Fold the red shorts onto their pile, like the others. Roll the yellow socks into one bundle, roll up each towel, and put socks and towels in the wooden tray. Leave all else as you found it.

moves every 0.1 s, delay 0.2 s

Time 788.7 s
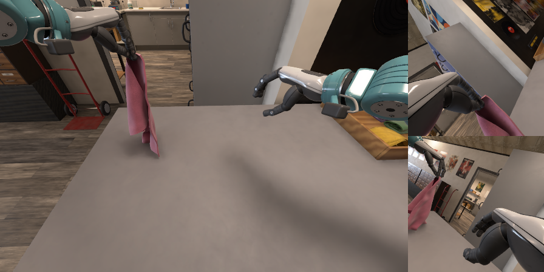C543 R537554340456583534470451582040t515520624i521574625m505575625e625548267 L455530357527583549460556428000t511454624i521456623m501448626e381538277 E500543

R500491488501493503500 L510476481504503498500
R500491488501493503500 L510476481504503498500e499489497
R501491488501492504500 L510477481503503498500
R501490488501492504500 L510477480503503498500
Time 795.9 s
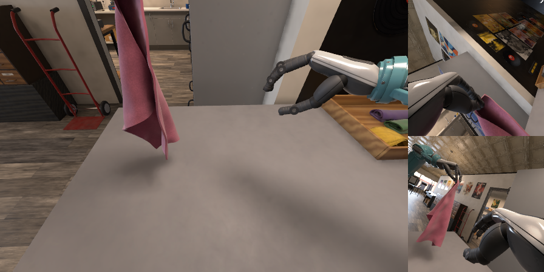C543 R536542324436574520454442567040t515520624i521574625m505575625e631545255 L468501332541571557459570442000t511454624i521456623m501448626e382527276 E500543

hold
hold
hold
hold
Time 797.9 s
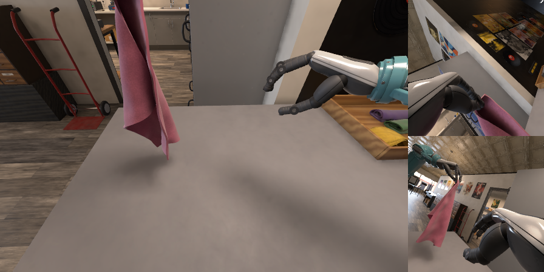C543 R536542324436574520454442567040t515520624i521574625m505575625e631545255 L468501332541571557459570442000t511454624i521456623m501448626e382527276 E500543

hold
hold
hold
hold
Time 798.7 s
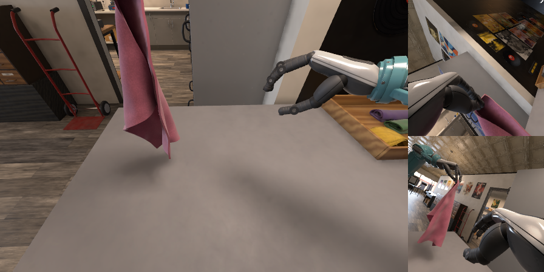C543 R536542324436574520454442567040t515520624i521574625m505575625e631545255 L468501333541571557459570442000t511454624i521456623m501448626e382527276 E500543

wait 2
R500500500499500500500
R499503501498500502500 L500499501500499500500
R497506502497500505500 L501498502500497500500
R496509504496501509500 L501497503500495500500
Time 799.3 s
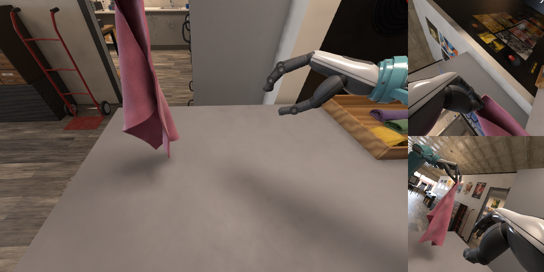C543 R536542324435574519454443568040t515520624i521574625m505575625e631546255 L468501333541571557459570442000t511454624i521456623m501448626e382527276 E500543

R495511504494502511500 L501496504500494500500
R494513504493502512500 L502496504500494500500
R494513504493501513500 L502496504500493500500
R494513505494501513500 L501496504500493500500
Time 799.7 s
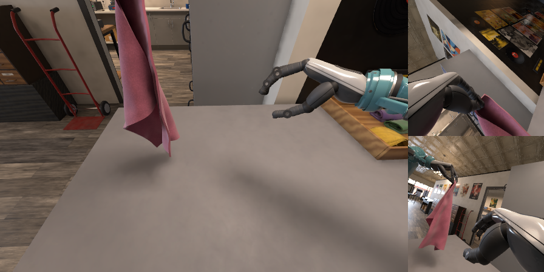C543 R534546325426566515463442573040t515520624i521574625m505575625e630548254 L469499334536571560463570439000t511454624i521456623m501448626e384524278 E500543

R494513505494502512500 L502495504501493500500
R494512504493502512500e499505502 L501495504501493500500
R494512504493501512500 L501495504500494500500
R494513505494501512500 L501496504500494500500
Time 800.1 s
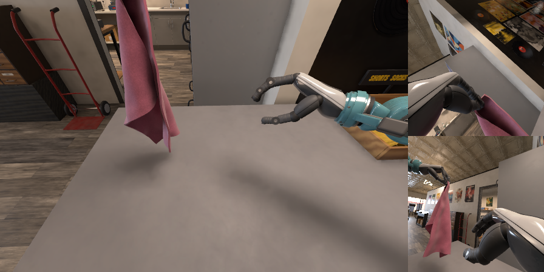C543 R531550327416554511474444578040t515520624i521574625m505575625e630552255 L469498336531571563469570436000t511454624i521456623m501448626e387522279 E500543

R493513504494502512500 L502496504501493500500e507491503
R493513504494502512500 L502495504501493500500e508488502
R493513504493501512500 L502495504500493500500e509490504
R494514504493501512500 L501496505500493500500
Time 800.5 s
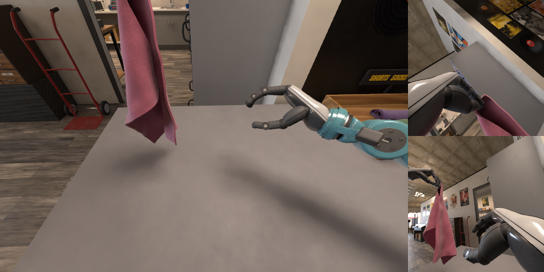C543 R528555328408539509486448584040t515520624i521574625m505575625e628557256 L469496338525571566475571434000t511454624i521456623m501448626e390519281 E500543

R494513504494502512500 L501496505500494500500
R493513504494502512500 L501496504500494500500
R493513504493501513500 L502496504500493500500
R493513504493501513500 L502496504500493500500
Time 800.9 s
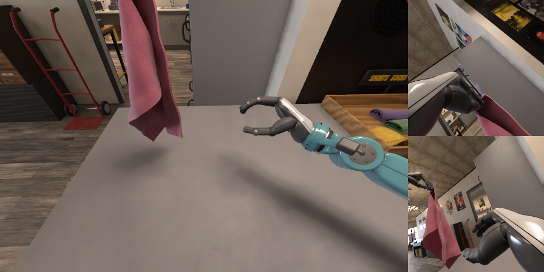C543 R525560331402520508498456590040t515520624i521574625m505575625e622574256 L470494340518571569483571431000t511453624i521456623m501448626e395514283 E500543

R493513503494502512500 L502495504500493500500
R493513503494502512500 L501495504501493501500
R493513504493501512500 L502496505500493501500
R492513504493501512500 L501496505500494500500
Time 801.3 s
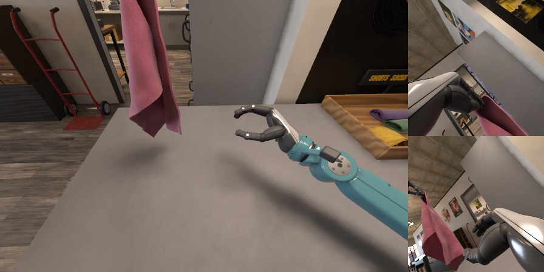C543 R522565332400502508507466594040t515520624i521574625m505575625e613590252 L470492342510571570490571430000t511453624i521456623m501448626e400511285 E500543

R492513504494502512500 L502496504500494500500
R493513503494502512500 L501496504501493500500
R493513503493502512500 L502496504501493500500
R492513503493502512500 L502495504500493500500
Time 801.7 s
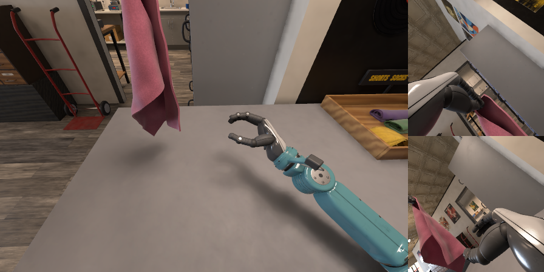C543 R519570334401487511514476596040t515520624i521574625m505575625e603600249 L471490344504571570496571429000t511453624i521456623m501448626e403509286 E500543

R491513503493501512500 L501495505500493500500
R492513504494501512500 L501496505500494500500
R500501500500500500500 L500502499500502500500
hold
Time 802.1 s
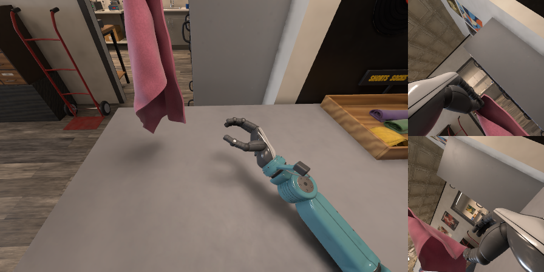C543 R517573335405474514519486597040t515520624i521574625m505575625e591609244 L471488346496570571504571430000t511453624i521456623m501448626e409505288 E500543

hold
hold
hold
R501498501500500500500
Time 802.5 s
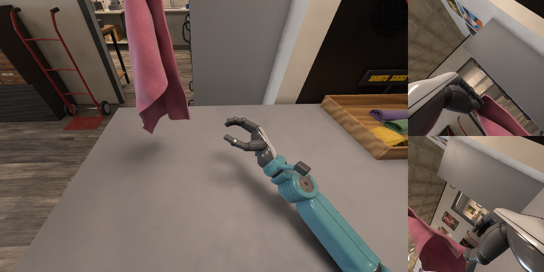C543 R517573335405474515519485597040t515520624i521574625m505575625e592609244 L471489345498570571502571430000t511453624i521456623m501448626e407506287 E500543

R501494501 L501499501
R501491501
R500493499
hold
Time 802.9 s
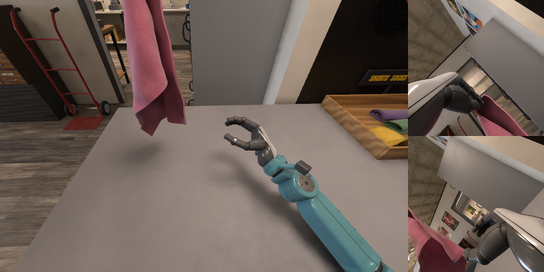C543 R517571335405474515519485597040t515520624i521574625m505575625e594607246 L471489345498571571502571429000t511453624i521456623m501448626e407506287 E500543

hold
R500500500
hold
hold
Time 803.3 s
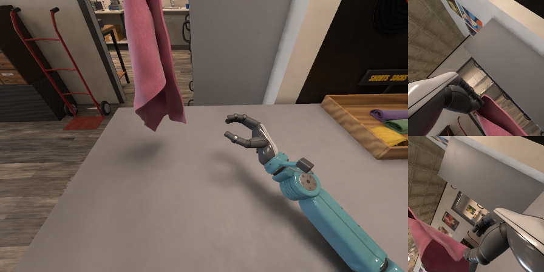C543 R517570335405474515519485597040t515520624i521574625m505575625e595606246 L471488345498570571502571430000t511453624i521456623m501448626e407506287 E500543

hold
hold
hold
hold
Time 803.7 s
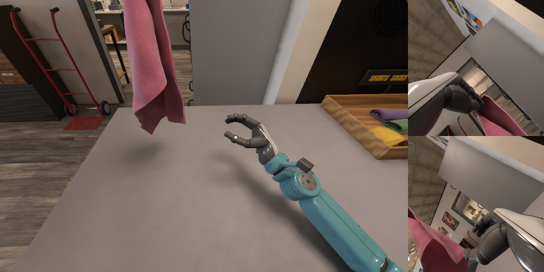C543 R517570335405474515519485597040t515520624i521574625m505575625e595606246 L471489345498570571502571430000t511453623i521456623m501448626e407506287 E500543

hold
hold
hold
hold
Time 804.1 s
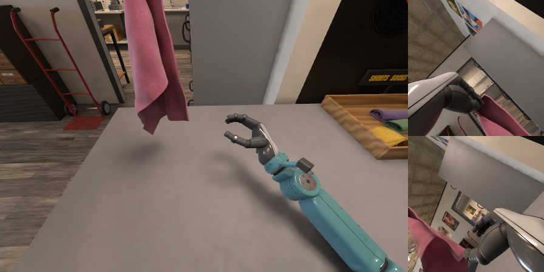C543 R517570335405474515519485597040t515520624i521574625m505575625e595606246 L471489345498570571502571430000t511453624i521456623m501448626e407506287 E500543

hold
hold
hold
hold
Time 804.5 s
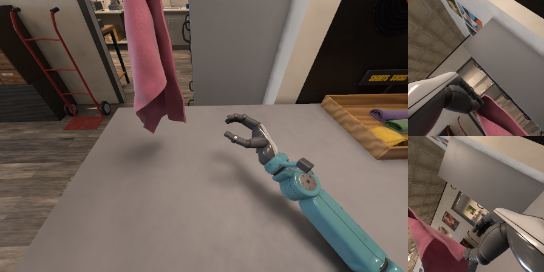C543 R517570335405474515519485597040t515520624i521574625m505575625e595606246 L471489345498570571502571430000t511453624i521456623m501448626e407506287 E500543

hold
hold
hold
hold
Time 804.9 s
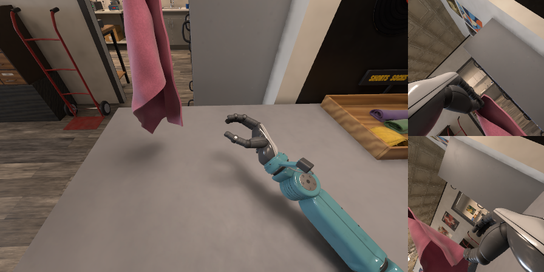C543 R517570335405474515519485597040t515520624i521574625m505575625e595606246 L471489345498570571502571430000t511453623i521456623m501448626e407506287 E500543

hold
hold
hold
hold
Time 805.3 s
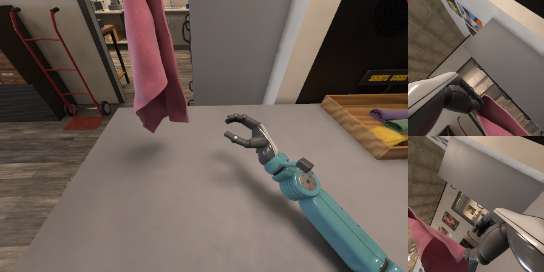C543 R517570335405474515519485597040t515520624i521574625m505575625e595606246 L471489345498570571502571430000t511453624i521456623m501448626e407506287 E500543

hold
hold
hold
hold
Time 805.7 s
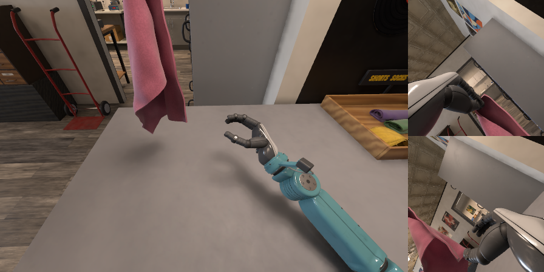C543 R517570335405474515519485597040t515520624i521574625m505575625e595606246 L471489345498570571502571430000t511453624i521456623m501448626e407506287 E500543

hold
hold
hold
hold
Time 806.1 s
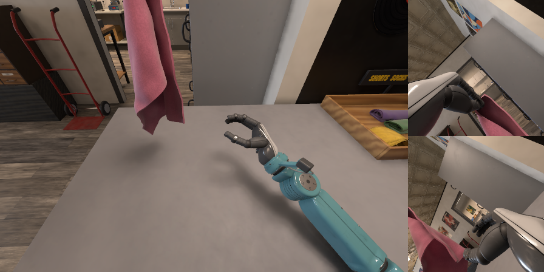C543 R517570335405474515519485597040t515520624i521574625m505575625e595606246 L471489345498571571502571430000t511453624i521456623m501448626e407506287 E500543

hold
hold
hold
hold
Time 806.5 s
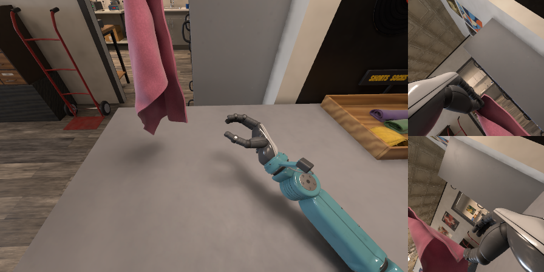C543 R517570335405474515519485597040t515520624i521574625m505575625e595606246 L471489345498571571502571430000t511453623i521456623m501448626e407506287 E500543

hold
hold
hold
hold
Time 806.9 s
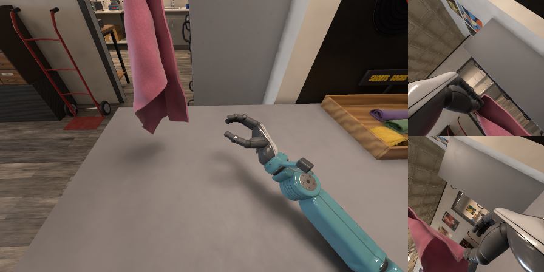C543 R517570335405474515519485597040t515520624i521574625m505575625e595606246 L471489345498570571502571430000t511453624i521456623m501448626e407506287 E500543

hold
hold
hold
hold
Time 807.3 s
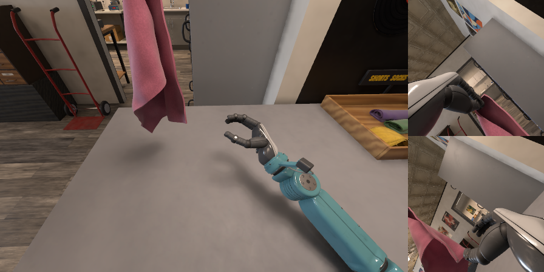C543 R517570335405474515519485597040t515520624i521574625m505575625e595606246 L471489345498570571502571430000t511453624i521456623m501448626e407506287 E500543

hold
hold
Re504497502
hold
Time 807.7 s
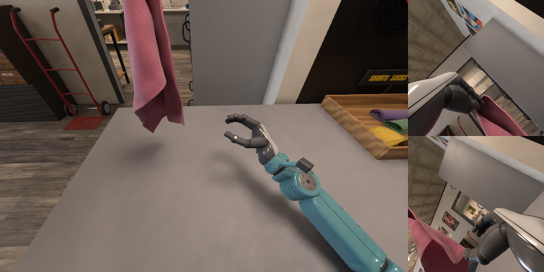C543 R517570335405474515519485597040t515520624i521574625m505575625e595606246 L471489345498571571502571430000t511453624i521456623m501448626e407506287 E500543

Re505497502
hold
hold
hold
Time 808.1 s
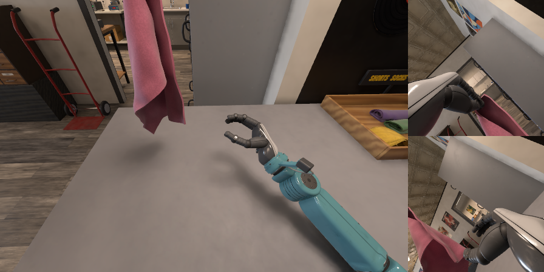C543 R517570335405474515519485597040t515520624i521574625m505575625e597605247 L471489345498571571502571430000t511453623i521456623m501448626e407506287 E500543

hold
hold
hold
hold
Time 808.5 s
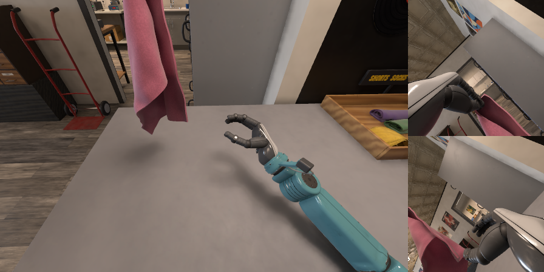C543 R517570335405474515519485597040t515520624i521574625m505575625e597605247 L471488345498570571502571430000t511453624i521456623m501448626e407506287 E500543

R500497500499498498500
R500494501498496496500
R500492502498494494500
R499491501497492493500
R498490502496491492500
